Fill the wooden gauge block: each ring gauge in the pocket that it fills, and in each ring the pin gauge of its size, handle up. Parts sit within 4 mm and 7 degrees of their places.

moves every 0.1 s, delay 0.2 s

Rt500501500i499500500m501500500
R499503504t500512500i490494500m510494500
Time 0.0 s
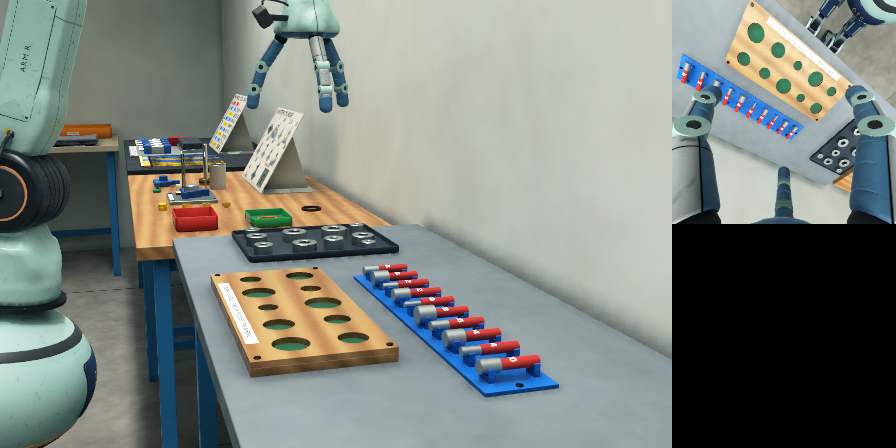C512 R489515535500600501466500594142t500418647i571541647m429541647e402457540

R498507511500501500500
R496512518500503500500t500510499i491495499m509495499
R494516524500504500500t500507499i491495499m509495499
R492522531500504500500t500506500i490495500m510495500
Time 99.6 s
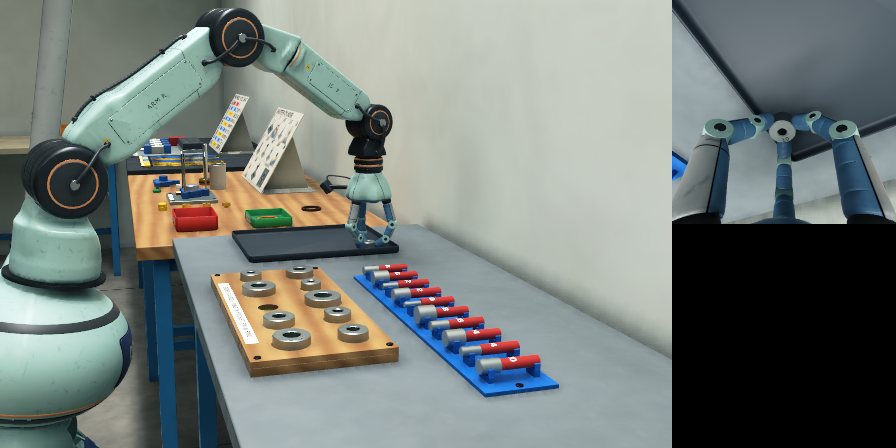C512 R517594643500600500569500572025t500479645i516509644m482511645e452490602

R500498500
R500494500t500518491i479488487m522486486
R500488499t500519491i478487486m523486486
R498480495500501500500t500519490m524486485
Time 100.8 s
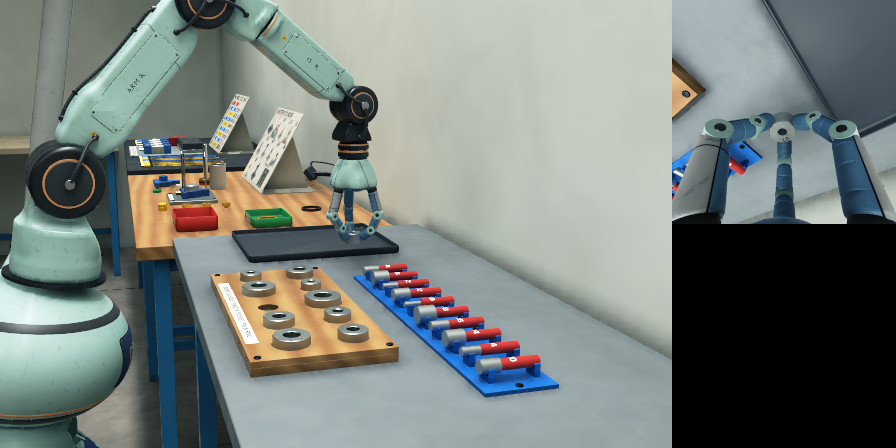C512 R508584618500600501577499563024t500479645i516509644m482511645e442475589

R481499452499507501500m526482481
R481499451499507500500
R480499451500507500500
R480499452500506501500
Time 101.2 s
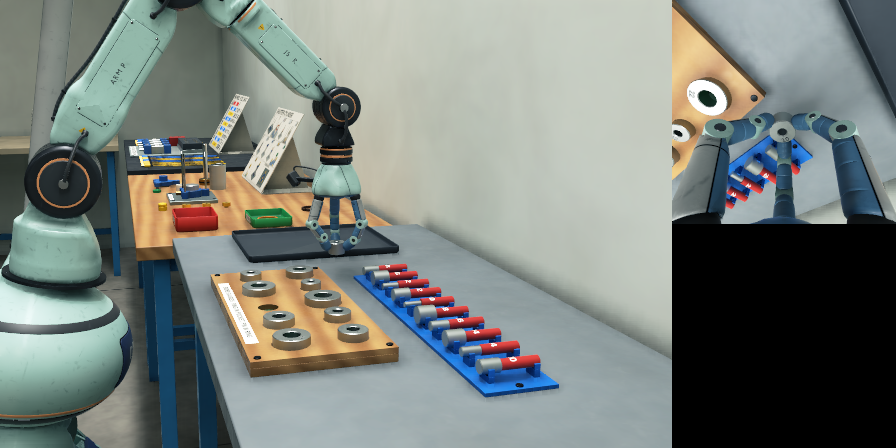C512 R499584596500600500584500555024t500479645i516509644m482511645e434468579

R481499452499506501500
R481499452499507501500
R481499451499507500500
R481499452499507500500
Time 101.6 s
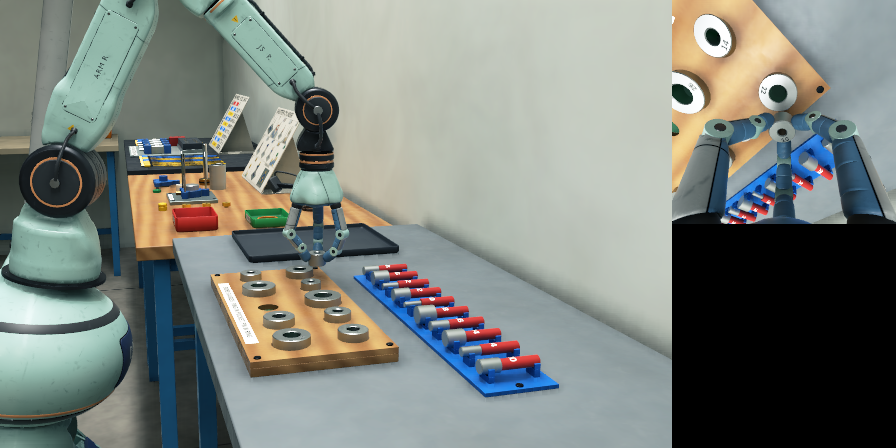C512 R491583574500600501589499546024t500479645i516509644m482510645e427463572

R481499452499506501500
R482499452499506501500
R482500453499507500500
R484499458499506500500t500522488i475486483
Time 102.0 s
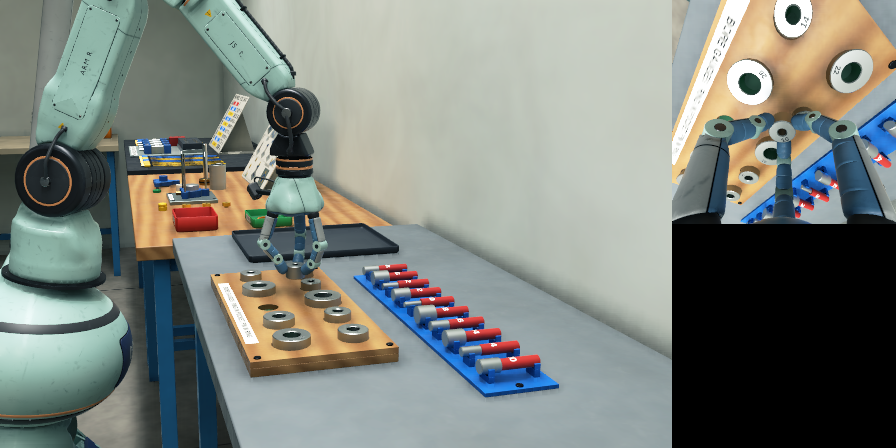C512 R482583553500600501593500537024t500479645i516509644m482510645e421460567

R487499465499505501500
R491499475499503501500
R495500485499502500500
R498500493
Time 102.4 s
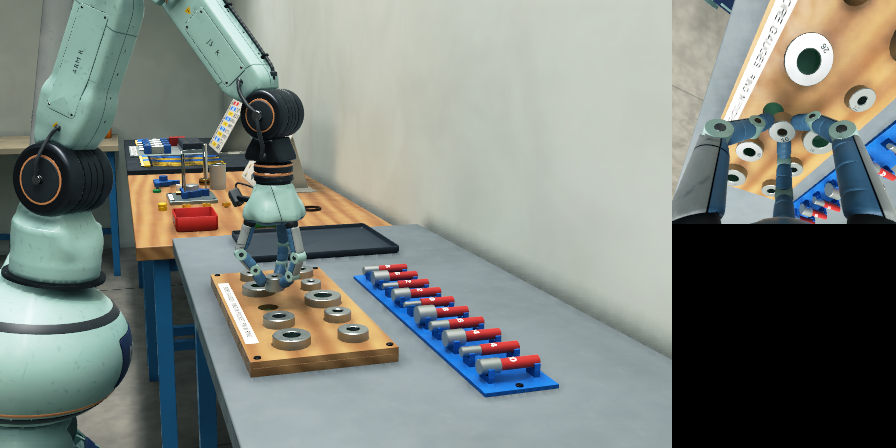C512 R476583536500600501596500529024t500479645i515509644m482510645e419460563

hold
hold
hold
hold
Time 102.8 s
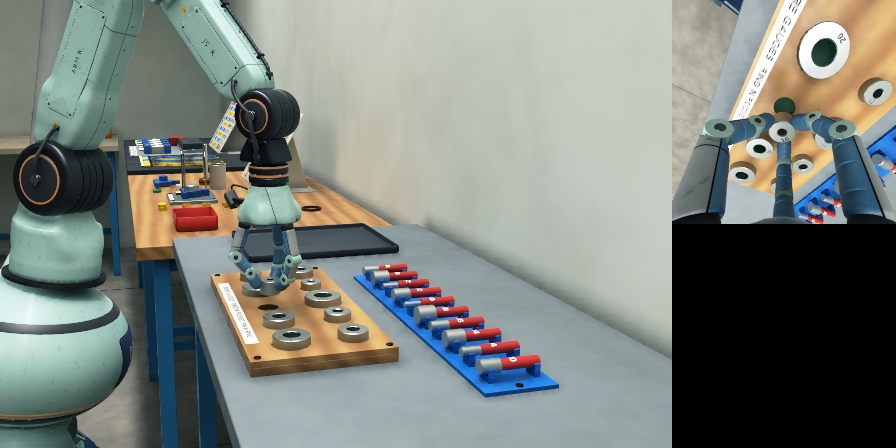C512 R475583533500600500596500527024t500479645i515509644m482510645e419460562

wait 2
R498504503499500501500
R497508506498500501500
R498511505
R499511503
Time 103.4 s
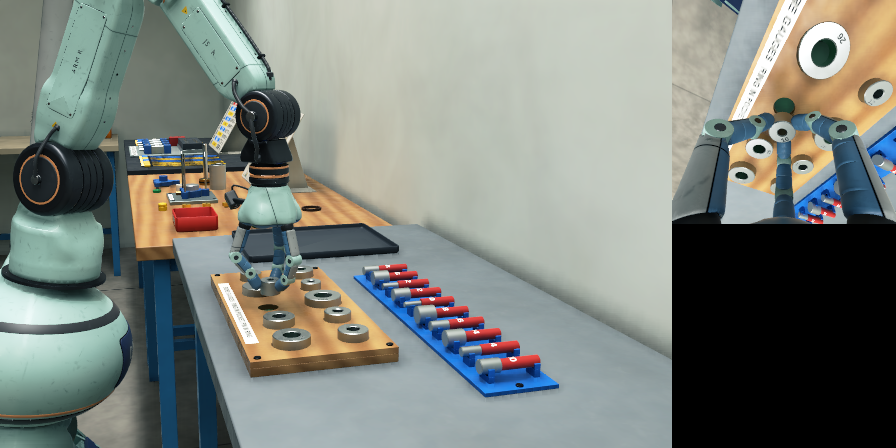C512 R474584533500600499596500527024t500479645i515509644m482510645e419460562

R499510502
R499509501
R499508500
R500506500
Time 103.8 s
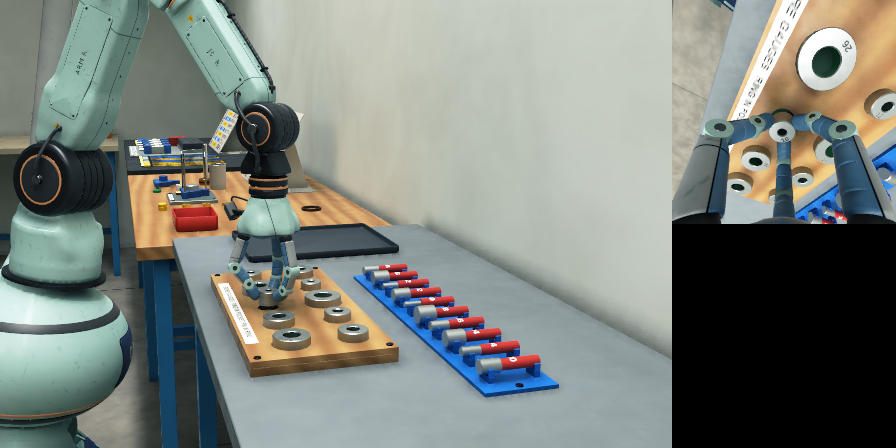C512 R474589535499600498596501527024t500479645i515509644m482510645e422461562

Ri476487484m526482481
hold
hold
Rt500512494i487493493m514490492
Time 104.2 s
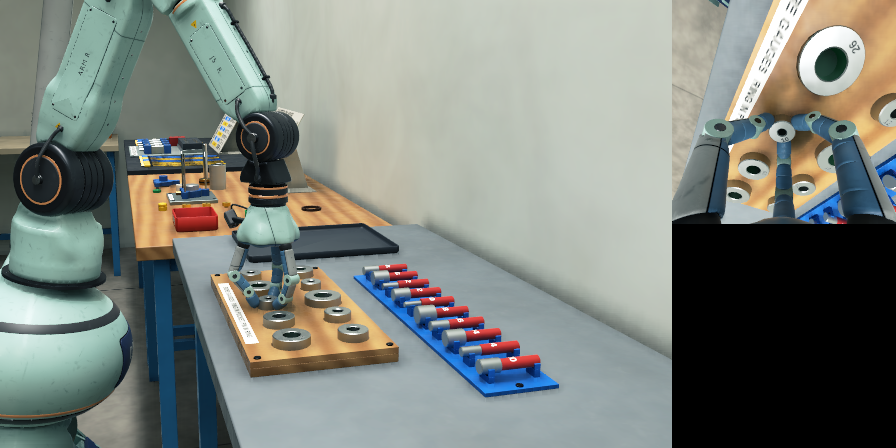C512 R474591535499600498596501527024t500479645i515509644m482510645e424461561

Rt500499500i500499500m501500500
R500499500t500498500i502501500m499501500
R500497500t500496500i503502500m497502500
R500493500i503502500
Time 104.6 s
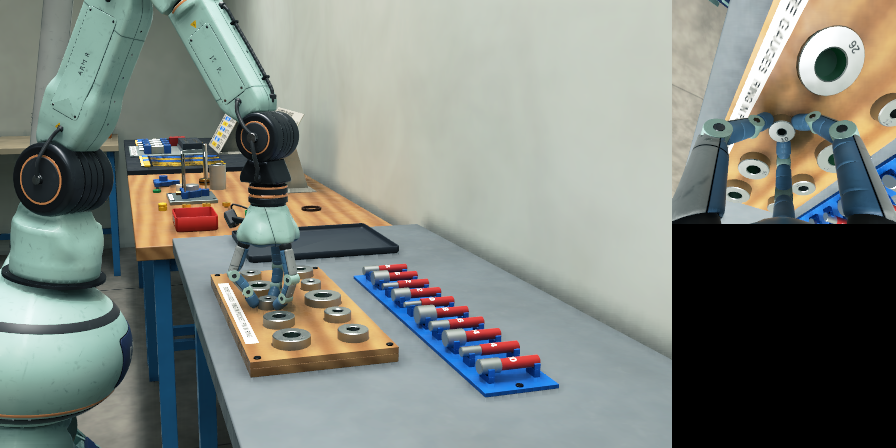C512 R474591535499600498596501527027t500477645i516509645m481511645e424461561

R501488502499500501500
R503484511499500503500t500498501i505503501m497502501
R507483524499500505500t500498501i505503501m497502501
R512489538498500508500t500497501i505503501m497502501
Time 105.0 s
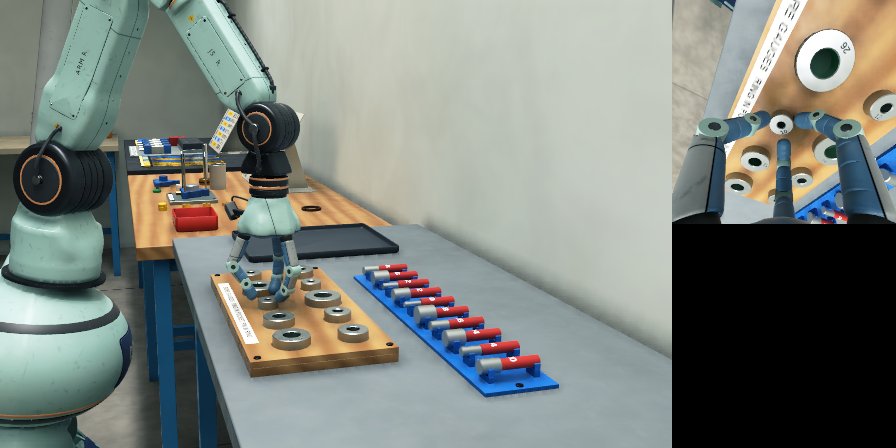C512 R474587536498600497596502527034t500474645i520512645m478512645e422461562

R515496548497500510500i503502501
R516500553498500510500i502501501
R516501554498500511500
R515501553498500511500
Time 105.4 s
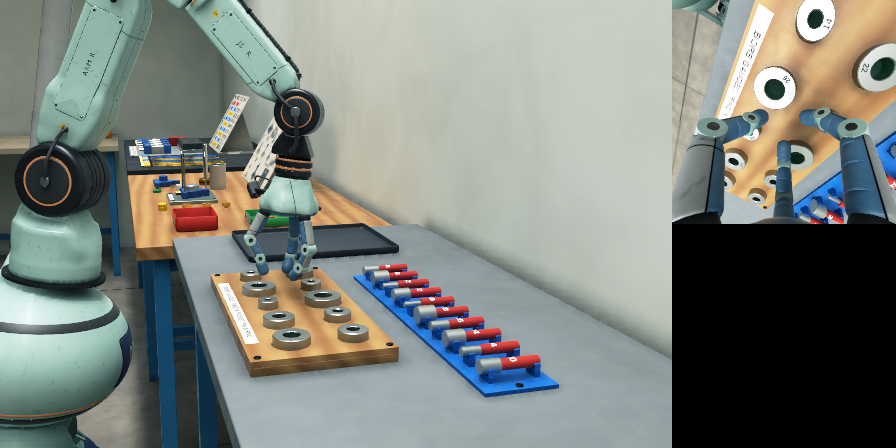C512 R479583554486599494595515527042t500471646i525515646m475514646e423461566

R516501554498500511500
R516501554498501510500
R516501554498501510500m499500500
R516501554499500511500
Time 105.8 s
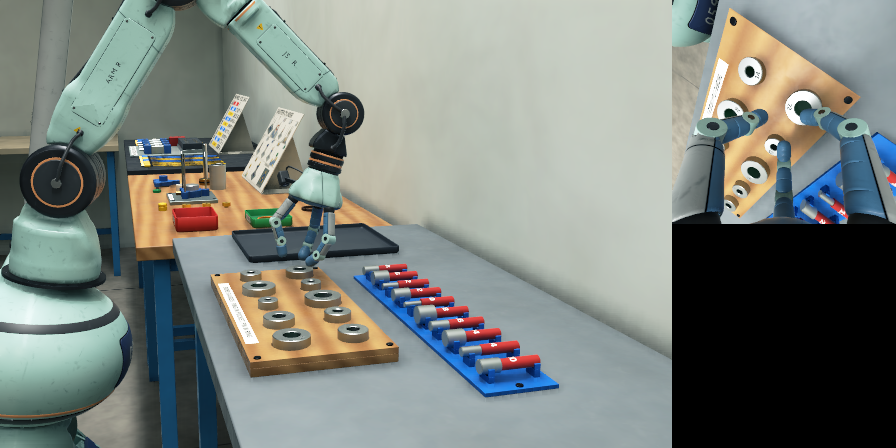C512 R485583577470595489591532526043t500471646i525515646m475515646e435467574

R516501554499500511500
R516502553498500511500
R515502553498500511500
R515502554498501511500
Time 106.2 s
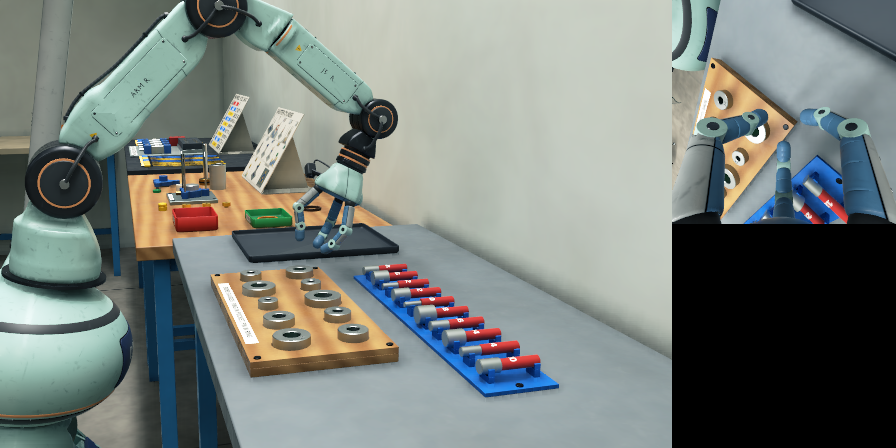C512 R491583601455588486585547524043t500471646i525515646m474514646e448479585

R516501553498501510500
R514502547499501509500
R511502540499500508500
R508502528499500506500
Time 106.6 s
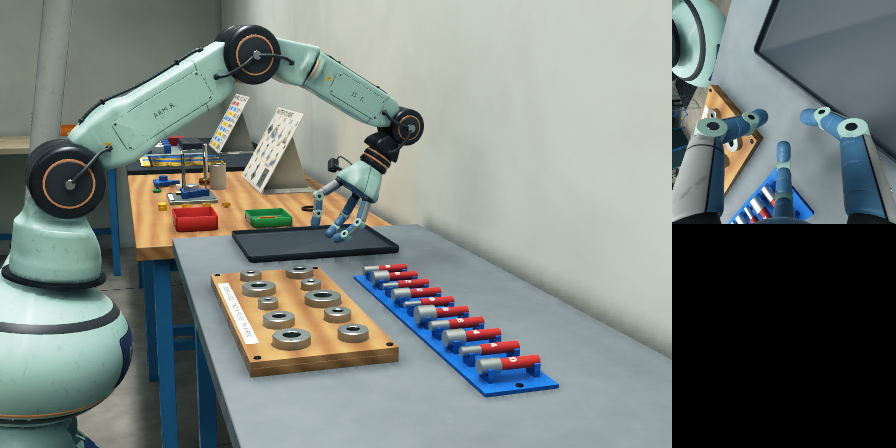C512 R497583624442580482577561522043t500471646i525515646m474515646e460498598

R505502517500501504500
R502501507
hold
hold
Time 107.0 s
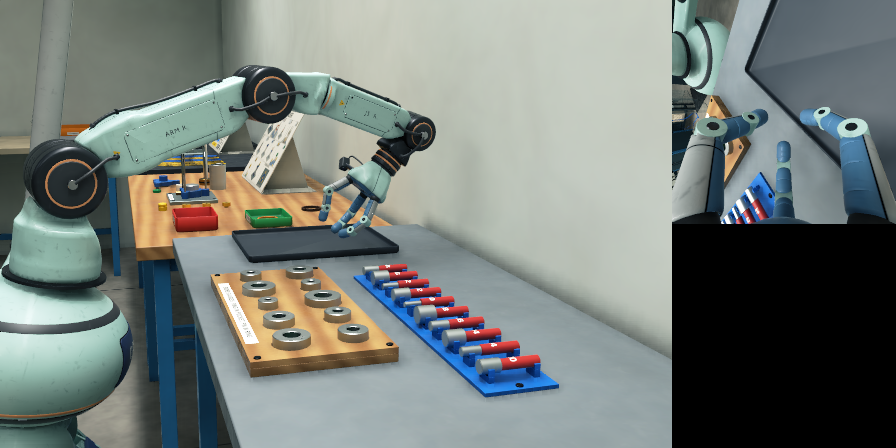C512 R500583635436575482572567521043t500471646i525515646m474515646e465515607

R501500500
hold
hold
hold
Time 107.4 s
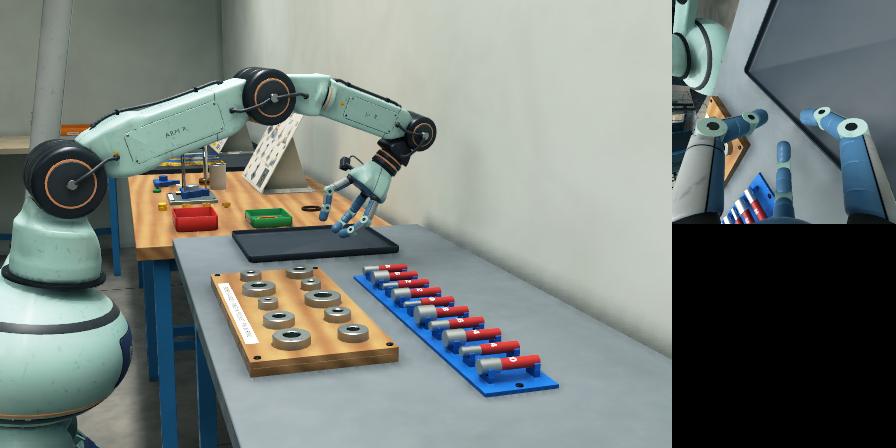C512 R500583635436575482572567521043t500471646i525515646m474515646e466516607

B500497500
B501493500
B502489500
B503484500
B504480500
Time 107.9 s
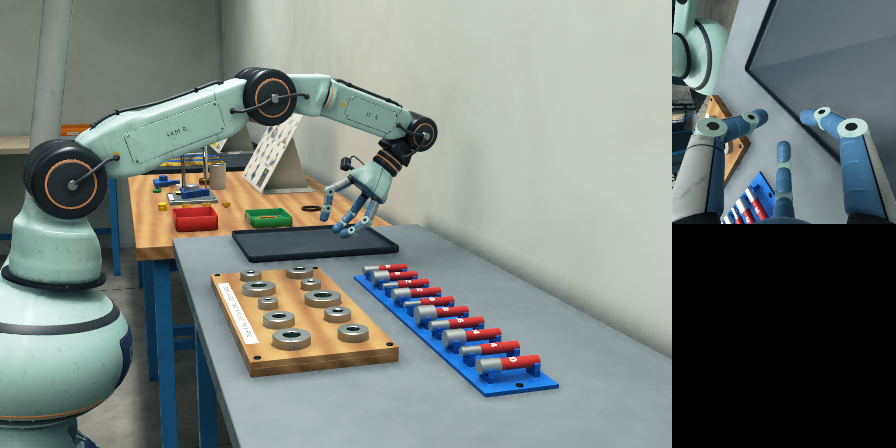C512 R501583633436575482572567521043t500471646i525515646m474515646e466516605

B505476500
B505473500
B506469500
B507467499
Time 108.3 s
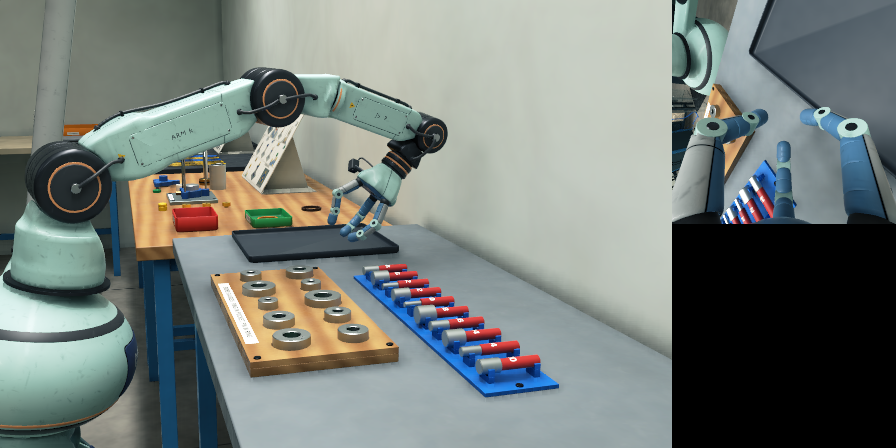C512 R505583625436575482572567521043t500471646i525515646m474515646e470516598

B507466499
B507464500
B507463500
B507463500
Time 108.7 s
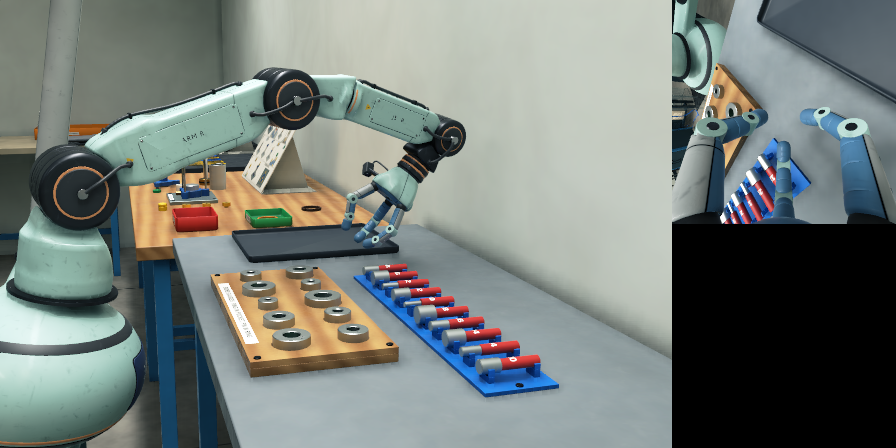C512 R512583611436575482572567520043t500471646i525515646m474515646e477516585

B507464500
B507465500
B506466500
B506468500
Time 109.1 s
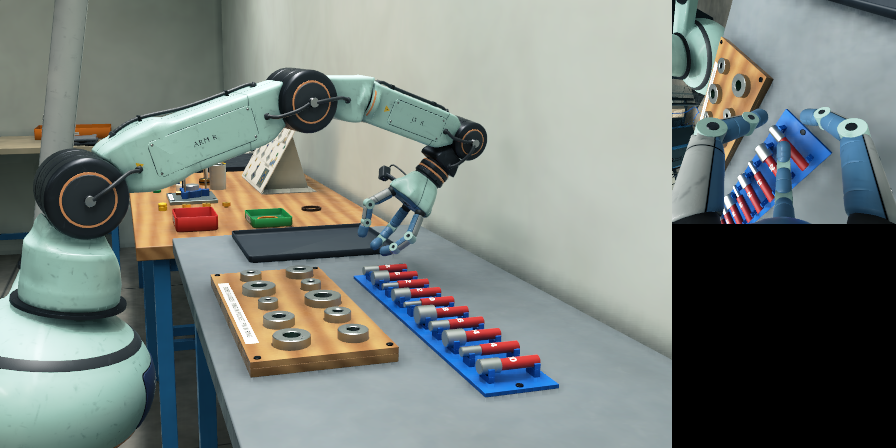C512 R520583597436575482572567521043t500471646i525515646m474515646e484516570

B506470499
B505474499
B504478500
B504482500
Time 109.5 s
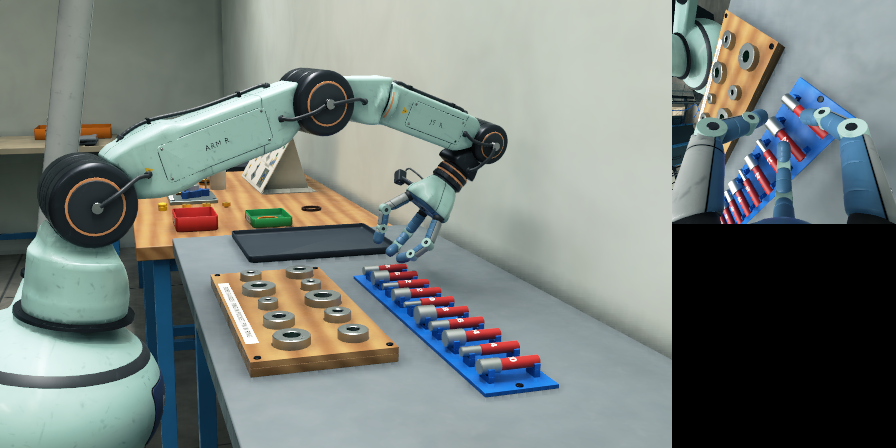C512 R526583584436575482572567520043t500471646i525515646m474515646e491516557

B503486500
B502490500
B501495500
hold
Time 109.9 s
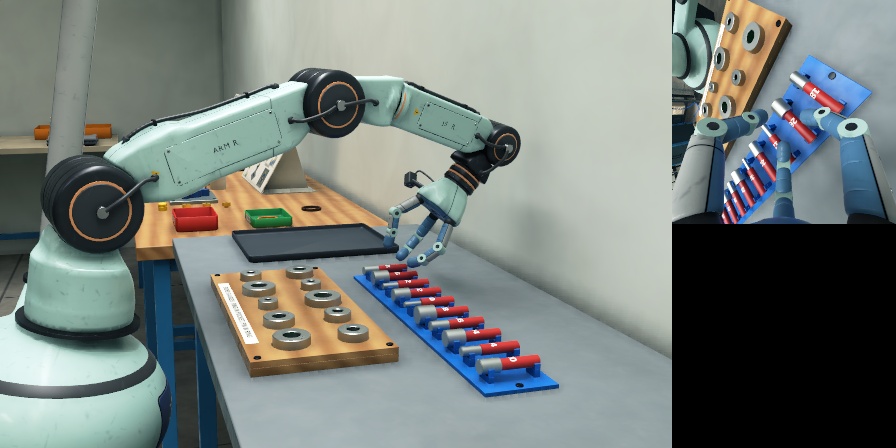C512 R530583577436575482572567520043t500471646i525515646m474515646e495516549

hold
hold
hold
hold
